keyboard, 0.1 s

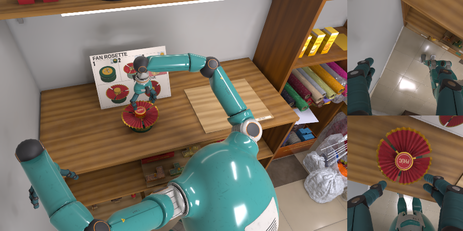R -106 900 879, 0 100 0, 79 0 62, 79, tips 0 -49 146, 12 47 146, -12 47 147. L -372 852 400, 0 100 0, 74 0 67, 126, tips 0 75 145, 12 -74 147, -12 -74 147. Base. Camera 1089, 3 74 67, 100 -5 0

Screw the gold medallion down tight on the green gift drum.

R> d6 r8 s8
